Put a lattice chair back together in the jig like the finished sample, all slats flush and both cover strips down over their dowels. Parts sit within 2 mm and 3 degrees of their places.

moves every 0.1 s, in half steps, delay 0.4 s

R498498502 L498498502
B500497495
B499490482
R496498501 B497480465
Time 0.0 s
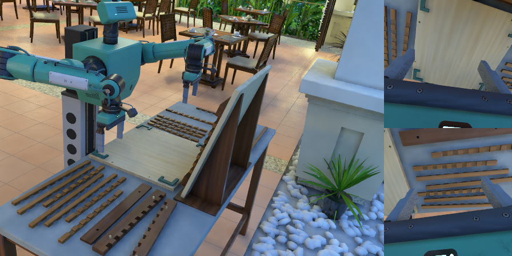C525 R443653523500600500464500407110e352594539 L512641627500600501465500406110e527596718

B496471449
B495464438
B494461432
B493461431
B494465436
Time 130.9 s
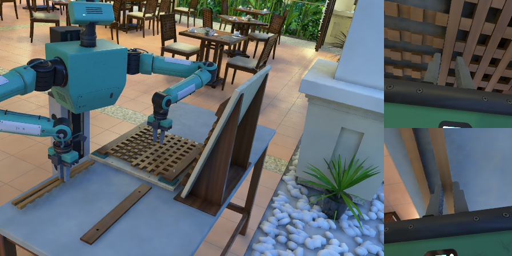C525 R397703538500600500589500455017e309633518 L482699625500600501590500457025e533626701

R570498586 L583500567
R570498588 L583498569500502500500
R570498586 L583498569
R570498586 L583498567e470496585
R570498586 L583498567e470494575
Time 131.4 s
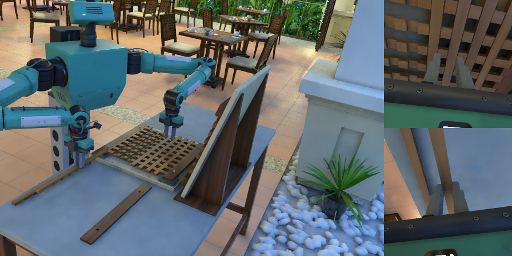C525 R412697554500600499589500455017e333637511 L498699637500600501590500457025e531626725

R570498586 L583498567
R570500584 L583500567
R570498584 L580498566
R570498584e623510545 L580496566
R568498585e616506551 L580496566
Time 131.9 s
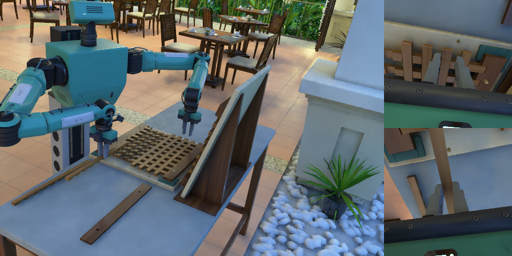C525 R430697576499600499589500455017e369643512 L520699655499600500590501456025e522625748

R570498584e609506556 L582498565
R570498584 L582498565
R570498584 L580498566
R567498583 L578498564
R560498576500498498500 L570504558e495496507
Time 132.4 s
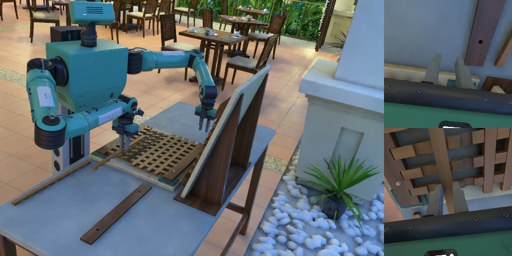C525 R449697599499600499589500455017e400646524 L542699672499600500590501456025e515626760

R551498563 L561512549e500496502
R540498547 L546516538e504500497
R527498533 L532516526e506504497
R516496521 L519510515e505500495
R506496511 L510506508
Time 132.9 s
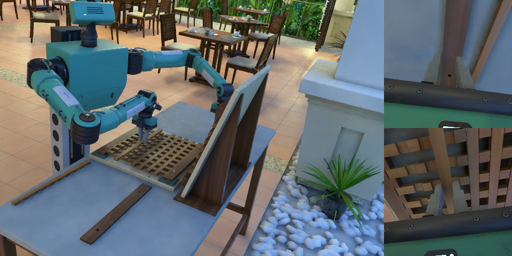C525 R467697620499600498590500456017e422646542 L563700689499600500590501456025e512626764

R501498504
L498500502
R498498500
hold
hold
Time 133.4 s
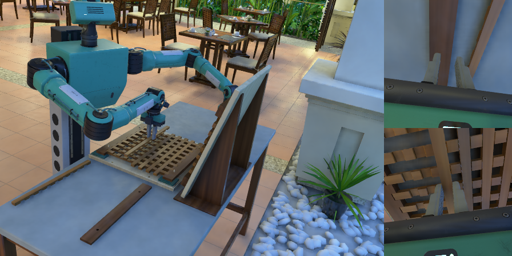C525 R473697626500600498590500456017e426646547 L570704694499600500590501456025e512626764

hold
R496498499 L496496499
R495498497 L495494497
R495498497
hold
L496498499
hold
R498504500 L505498495
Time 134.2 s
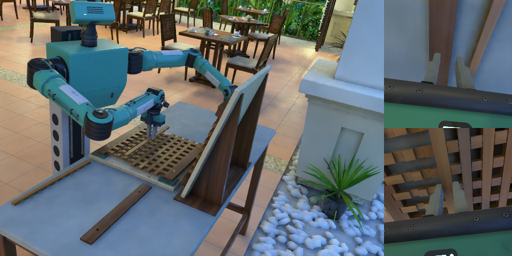C525 R473697626500600498590500456017e426646547 L569704694499600500590501456025e512626764

R498516500 L524500487
R498526500 L540506478
R498526500 L550512472
R496522499 L548516474
R496516499 L537520481
R496512501 L520522490
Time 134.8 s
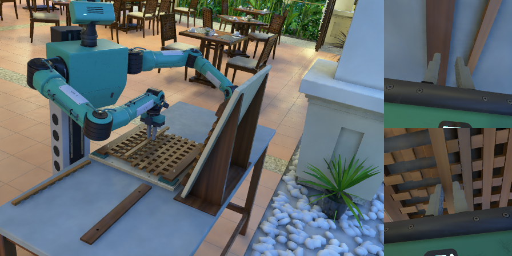C525 R473699626500600498590499456017e426648547 L573704692499600500590501456025e515626760

R498508500 L507524495
R498506500 L500520500
hold
hold
L498496498500500500483
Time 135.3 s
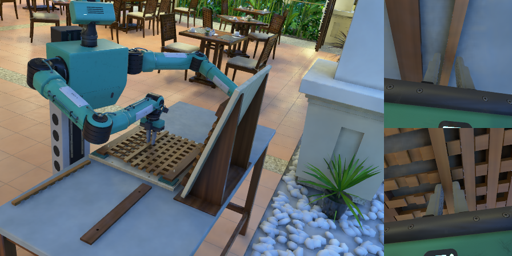C525 R473704626500600498590500456017e425651547 L583710687499600501590501456025e520628751

hold
hold
hold
hold
hold
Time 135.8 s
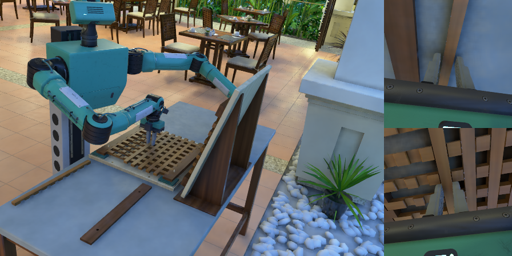C525 R473705626500600498590500456017e425651547 L583712687499600501590501456017e521629750

R496502501
R496506499502500500510
R498504498502500500509
R498500498500500500500
hold
R498494500 L498494500
R498470500 L498474500
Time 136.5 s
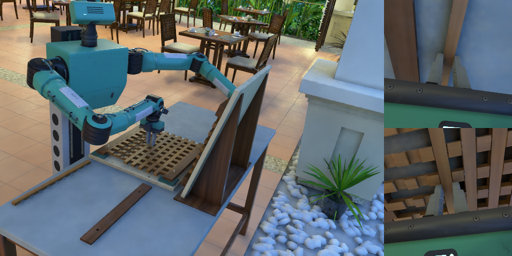C525 R472706626500600499590500456026e425652547 L583712687499600501590501456016e521629750

R496448499 L496452499
R488458490 L483440495
R479484478 L468440492
R466498462 L450448483
R455500448500502500500 L432460477500500500500
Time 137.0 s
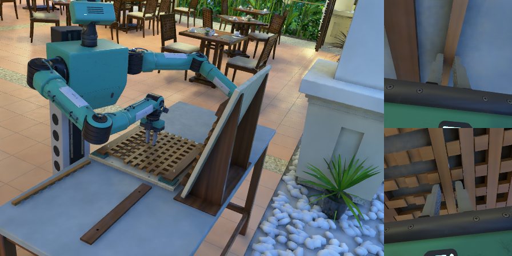C525 R473701626500600499590500456026e425649547 L583708687499600500590501456016e520628752

R444500434 L414476466
R436500423 L402490460
R431500420e417490433 L396498457e497494505
R431500418500502500500 L396500457e500492498
R431498418 L397498455
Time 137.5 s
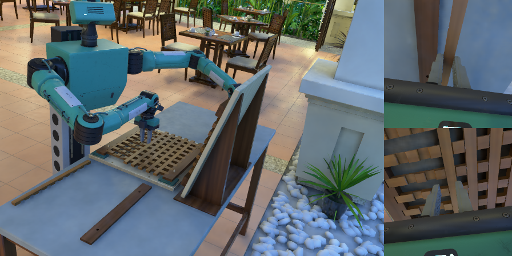C525 R464699615500600499589500455026e416648536 L569697682500600500590500456016e517626758

R431498418 L399498453
R431498420 L399498451
R431500418 L400498448
R431500418500502502500 L400498448
R431500418 L402498448e525492452
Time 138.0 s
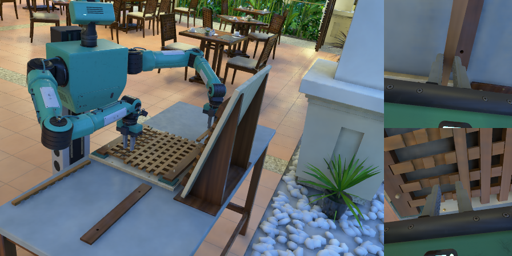C525 R446699594500600499589499454026e391646519 L543697670500600501590500456016e516625758

R431498420498502500500 L402498446
R431498420 L401498444
R431498418500502500500e377474496 L401498444
R431500418e374472502 L404498446
R433498419 L404498446
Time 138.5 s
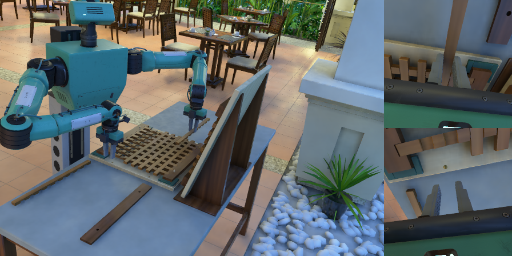C525 R429699572500600500588500453026e360643510 L518697657500600500590500456016e522624748

R434500421498502500500 L403498444
R441506428 L403498444e525500387
R449512439 L404498446e517500378
R460514453 L404500447e511506378
R471514467 L406500449e502506375
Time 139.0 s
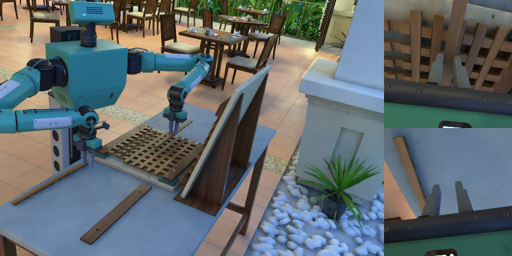C525 R411699551500600500588500452026e328637512 L493697642500600501590500456016e531625725

R482512481 L413500454
R490506490 L427498461
L444500472
L460500481
L474500491
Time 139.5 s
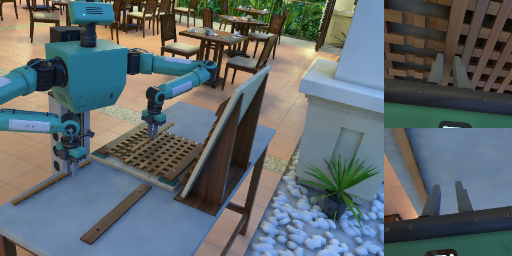C525 R402703539500600500588500452026e313634516 L469697628500600501590500456016e533625693

L485498497
L494498499500498500500
hold
hold
hold
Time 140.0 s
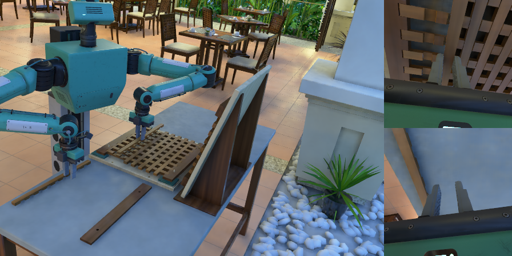C525 R401703539500600499588500452026e312634516 L459697623500600501590500456016e530627680

hold
L501498504
R501500504 L501500506
R501498506 L503500506
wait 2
R500498502 L498498502
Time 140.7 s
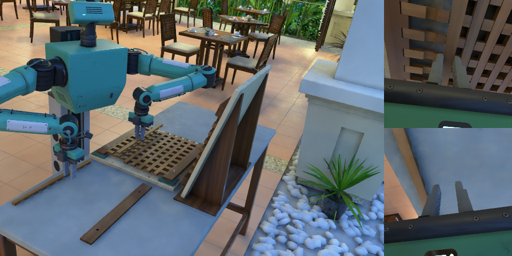C525 R401703539500600499588500452026e313634516 L459697623500600501590500457016e530627679

R498500502
R485502509 L498510502
R467504521 L500522502
R452508528 L499528504
R447514533 L499524504
R454518527 L499518504
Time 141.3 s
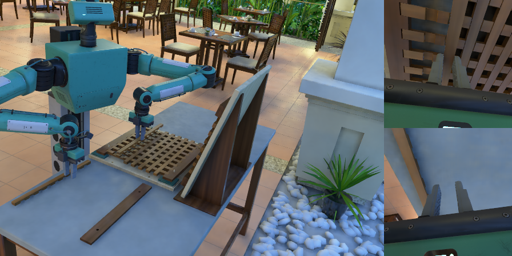C525 R401703540500600499588500452026e312634517 L459698623500600501590500457016e530628680

R467522521 L502514502
R482524512 L502512502
R493524507 L500510502
R498516502 L498506502
R500506502
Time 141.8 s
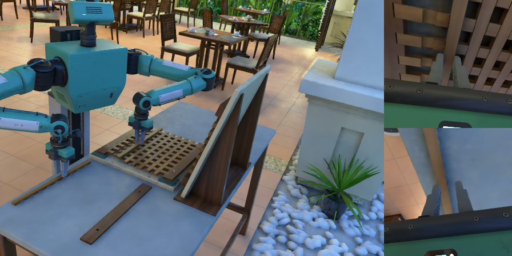C525 R389708546500600499588500452026e302634521 L459704623500600501590500457016e530632680

hold
R499498504500500500483 L500498502
hold
hold
hold
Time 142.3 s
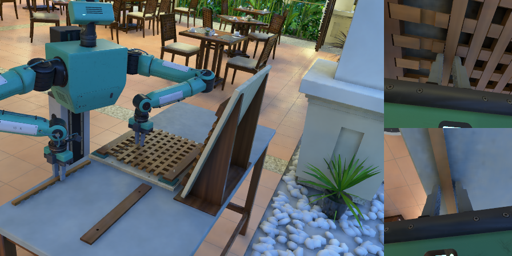C525 R388712546500600499588500452026e302634521 L459706623500600501590500457016e530633679

hold
hold
L498502502
L500506502500500500510
L500504502500500500509
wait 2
R500494502 L499494504
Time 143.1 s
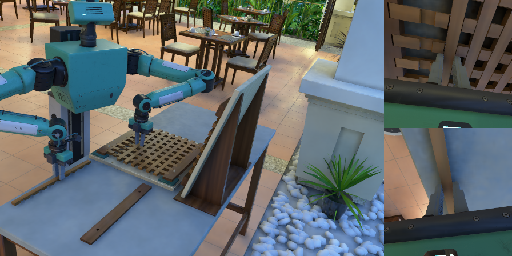C525 R388712546500600499588500452017e302634521 L459706623500600501590500457017e530633679

R500476502 L499470504e502476502
R501456504 L501448504
R510444510 L510458510
R520444519 L522482520
R537452532 L543496534
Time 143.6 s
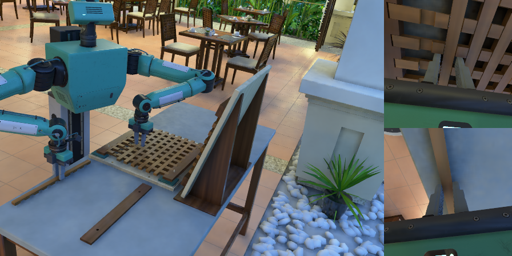C525 R388710546500600500588500452017e302634521 L459704623500600501590501457025e530631679

R550464547e581504464 L558500546500498500529
R561480561e608514458 L572500557
R569490572500498500500e629526460 L583500567
R569498580e638528467 L587498571
R569498582 L589498570500498500500
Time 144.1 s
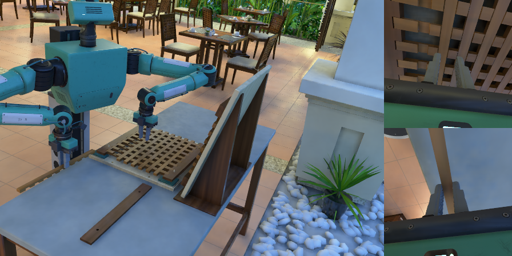C525 R395698552500600500588500452017e311633517 L467699629500600501590501457033e533627692

R565498583500498500500 L589498570
R564500585 L589498570500498498500e465496625
R560500586 L587498569500498498500e463496611
R558498587 L587500569
R556498587502498498500 L587498569500498500500
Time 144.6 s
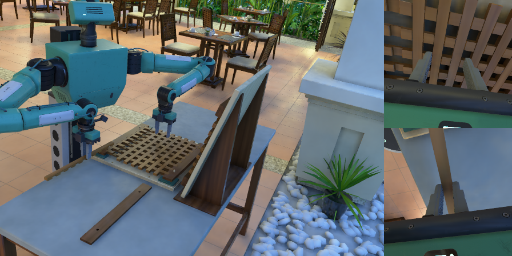C525 R413697572499600499588500453017e346640510 L490699646499600501591501458054e530626728

R556500587 L585500569
R554498587500498500500 L587498569
R554498589500498500500 L587498569502498498500
R554498589 L587498569
R554498589 L586498567500498500500
